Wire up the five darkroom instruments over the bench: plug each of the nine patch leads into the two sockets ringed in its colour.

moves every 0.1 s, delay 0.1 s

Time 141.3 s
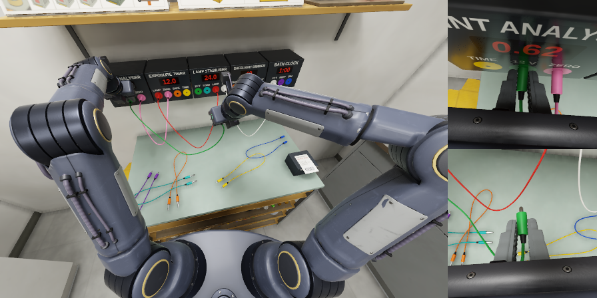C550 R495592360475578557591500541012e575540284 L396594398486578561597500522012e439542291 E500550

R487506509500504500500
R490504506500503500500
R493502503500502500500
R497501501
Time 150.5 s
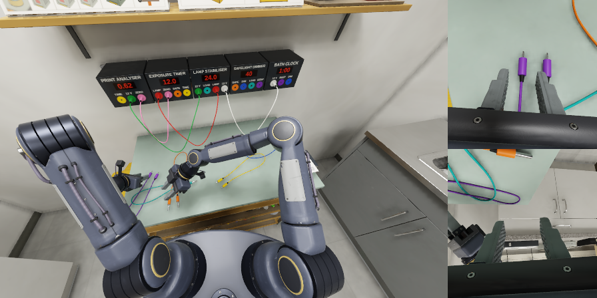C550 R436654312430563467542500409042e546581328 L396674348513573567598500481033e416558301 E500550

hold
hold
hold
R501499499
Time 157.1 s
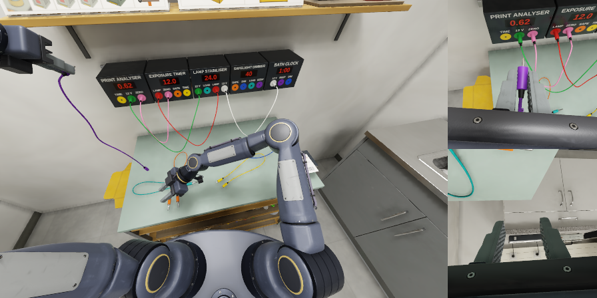C550 R434655312428561468540500408042e546582329 L398543351500571571600500500012e422536244 E500550

hold
hold
hold
hold
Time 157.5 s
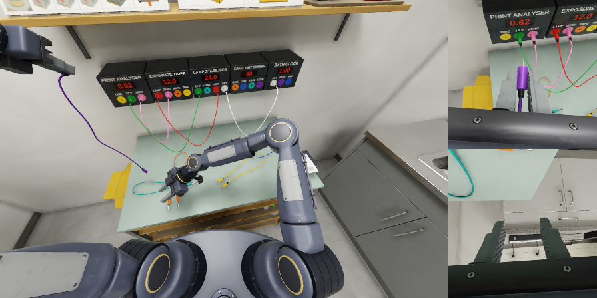C550 R434655312428561468540500408042e546582329 L398543351500571571600500500012e422536244 E500550

hold
hold
hold
hold
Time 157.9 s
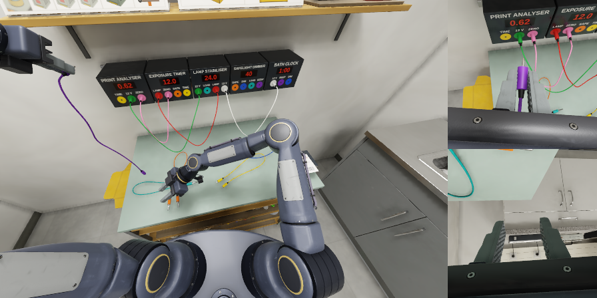C550 R434655312428561468540500408042e546582329 L398543351500571571600500500012e422536244 E500550

hold
hold
hold
hold
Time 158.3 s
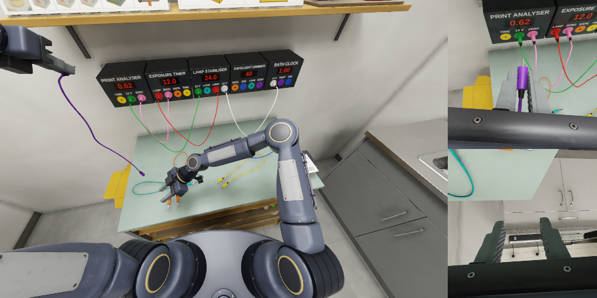C550 R434655312428561468540500408042e546582329 L398543351500571571600500500012e422536244 E500550

hold
hold
hold
hold
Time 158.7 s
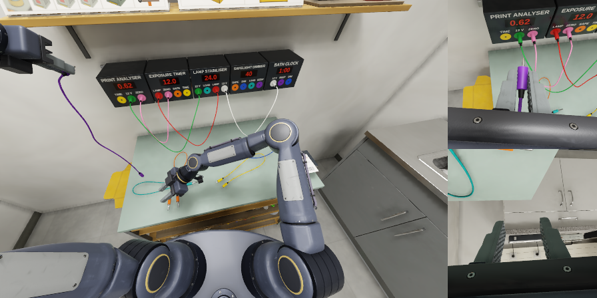C550 R434655312428561468540500408042e546582329 L398543351500571571600500500012e422536244 E500550

hold
hold
hold
hold
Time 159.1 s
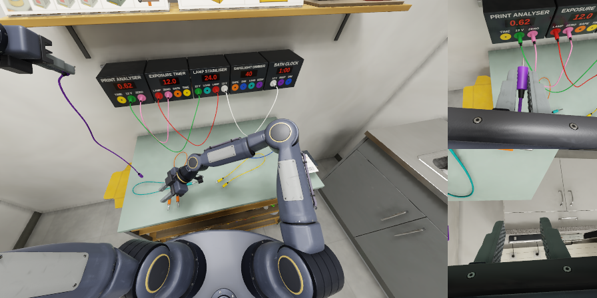C550 R434655312428561468540500408042e546582329 L398543351500571571600500500012e422536244 E500550

hold
hold
hold
hold
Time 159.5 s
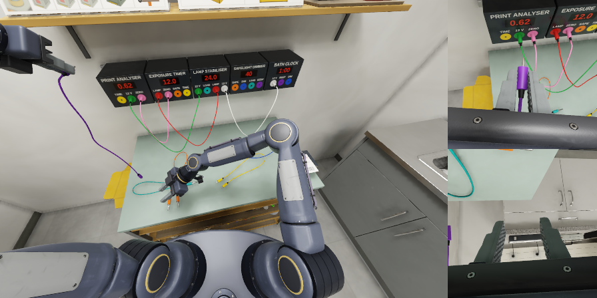C550 R434655312428561468540500408042e546582329 L398543351500571571600500500012e422536244 E500550

hold
hold
hold
hold
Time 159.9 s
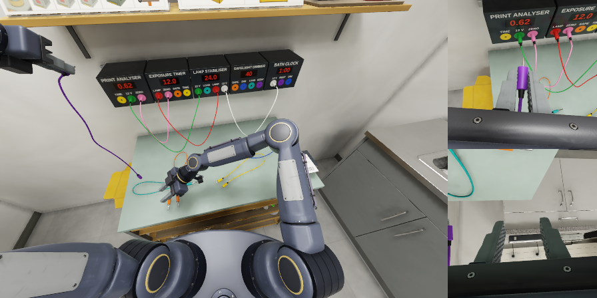C550 R434655312428561468540500408042e546582329 L398543351500571571600500500012e422536244 E500550

hold
hold
hold
hold
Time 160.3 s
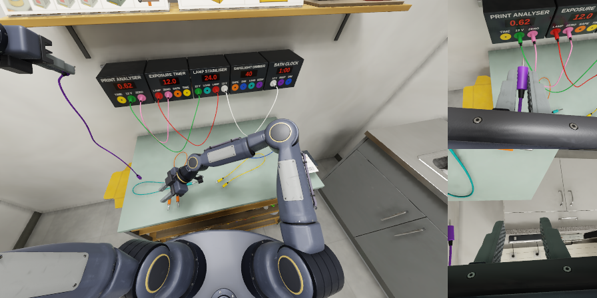C550 R434655312428561468540500408042e546582329 L398543351500571571600500500012e422536244 E500550

hold
hold
hold
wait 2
R494500508501504500500 L501504498498499500500
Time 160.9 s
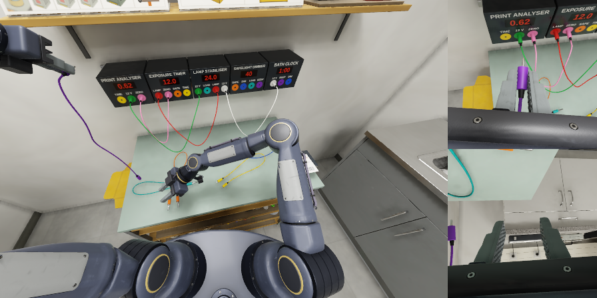C550 R434655312428561468540500408042e546582329 L398543351500571571600500500012e422536244 E500550

R487501517501509500500 L501510498496499500500
R480502525500514500500 L501516499495500501500
R477502530500517500500 L501520499494500501500
R475503533500518500500 L501522499493500500500
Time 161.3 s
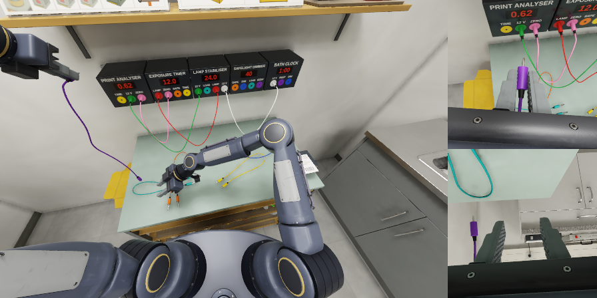C550 R426656322424562482523500403042e539580327 L398549351499576566600501501012e422536244 E500550

R476504531501517500500 L501521499493500500500
R480506526501515500500 L502518499495500500500
R484507521501512501500 L502516498496500500500
R488511516500510501500 L502515498
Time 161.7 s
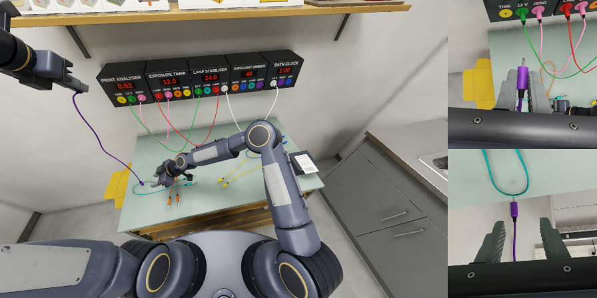C550 R418658333421562498503500400042e529580325 L398557351499581559600500501012e422536246 E500550

R491515513500508500500 L501515499498500500500
R493515509500506500500 L501513498
R495511507501504500500 L501510498
R497506504 L502505498
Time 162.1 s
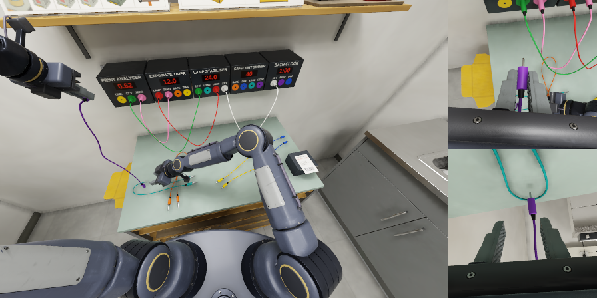C550 R414665338421562505493500400042e524583324 L398563351499582558600500501012e422536245 E500550

R500501501500501500500
hold
hold
L501499499
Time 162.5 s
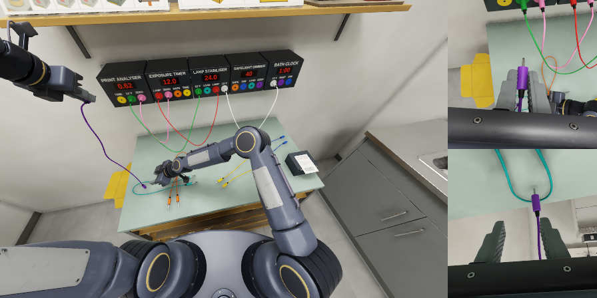C550 R414665338422562506492500400042e523583324 L398564351499582558600500501012e422536245 E500550

hold
L501499499
hold
hold
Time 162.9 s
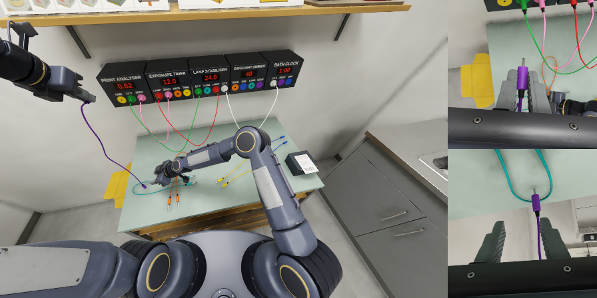C550 R414665338422562506492500400042e523583324 L398564351499582558600500501012e422536245 E500550

L501505499
L501511499
L501509499
hold
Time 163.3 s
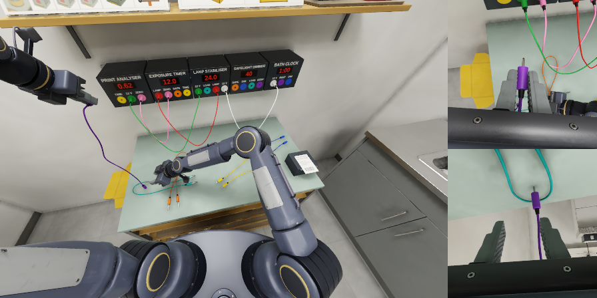C550 R414665338422562506492500400042e523583324 L398567351499582558600500501012e422536244 E500550

hold
hold
hold
L502499498
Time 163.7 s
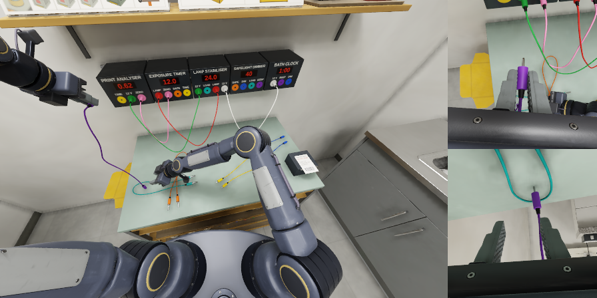C550 R414665338422562506492500400042e523583324 L398567351499582558600500501012e422536244 E500550

hold
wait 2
R495506495502500500500 L502499499
R489513492503500500500
R483520489504500500500
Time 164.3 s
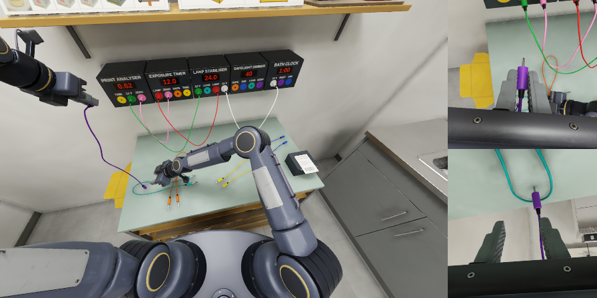C550 R412667337422562507493502400042e520585323 L398567351499582558600500501012e422536244 E500550

R481522489505500501500
R483520490504500501500
R485515493503500500500
R486510496
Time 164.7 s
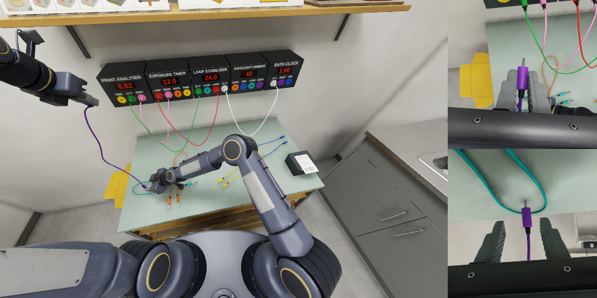C550 R405676334421561510493507401042e511591321 L398567351499582558600500501012e422536244 E500550

R486507498
R489505499
R492503500
R496502499
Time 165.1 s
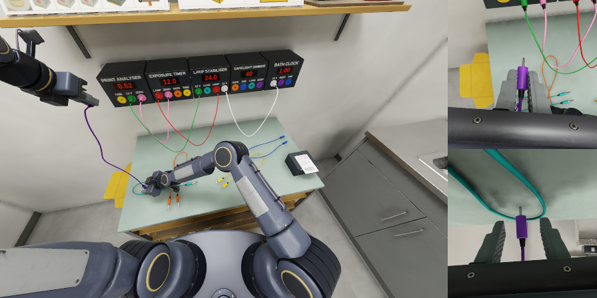C550 R399679333422561511493508401042e506595319 L398567351499582558600500501012e422536244 E500550

hold
hold
R501498500501500500460
R501498500501500500460
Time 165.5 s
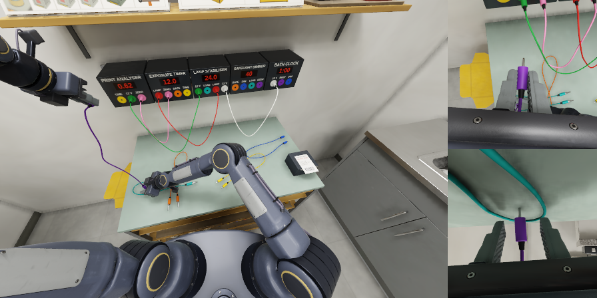C550 R398679333422561511493508401042e506595319 L398567351499582558600500501012e422536244 E500550

R501499499500500501460
R501499499500500501460
R501499499500500500500
hold
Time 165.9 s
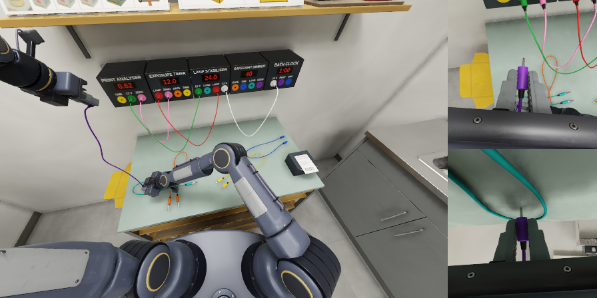C550 R398679333421561511493508401012e506595319 L398567351499582558600500501012e422536244 E500550

R501497500 L502499498
R503485505500502500500 L506503495500504499500
R508473509500503499500 L512507491500507497500
R523467507501499495500 L523511490500508496500
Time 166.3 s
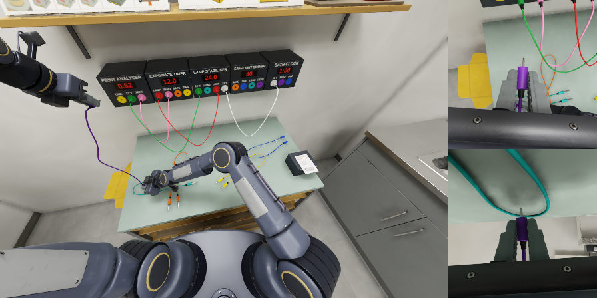C550 R399674335422561513490508401012e507590318 L400569350504582558600498496012e422536242 E500550

R540469502502494491500 L534512492499506495500
R551472497503491489500e533457497 L541512496499504495500
R555475494504489487500e535460495 L542511497499503495500
R555479493504488487500e533464492 L540511498499502496500
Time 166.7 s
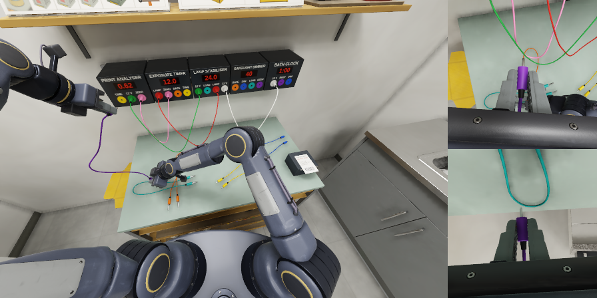C550 R418662335430571507503513401012e519572316 L415574348513582556599491489012e421537239 E500550

R556480492505487487500e532465489 L540510498499501496500
R557481491506487487500e533467487 L540510498499500496500
R557481490506487487500 L541509498500500496500
R557480492507487487500 L541510498500500497500
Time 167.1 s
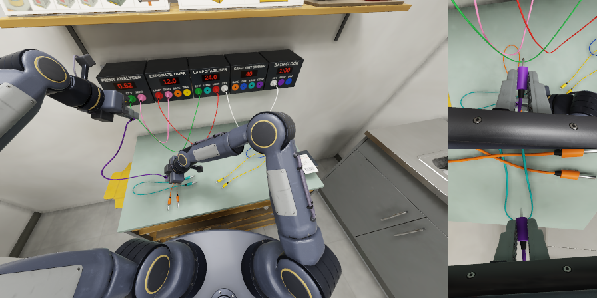C550 R440654332443582502523519405012e533558311 L431579348518581555598486489012e421537238 E500550

R557479494508486487500 L540510498499499497500
R556479496509486488500 L539510498499499496500
R555478498509485489500 L538510499500499496500
R553477500510485490500 L536510498500499497500
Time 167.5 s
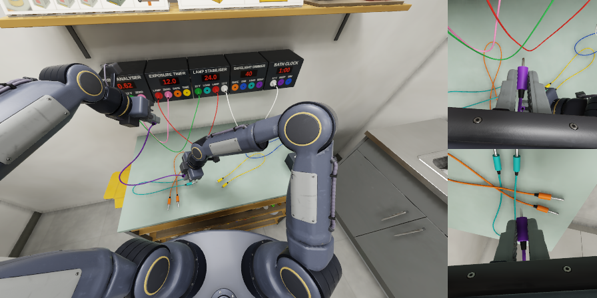C550 R463645331457590504545525414012e546547302 L447583348521581555598481490012e420537239 E500550

R550476501510485490500 L535509498499499497500
R550475503511485491500 L533509497499499497500
R548475505511485492500 L532509497500499497500
R547475506511484493500e534491475 L530509497500498497500
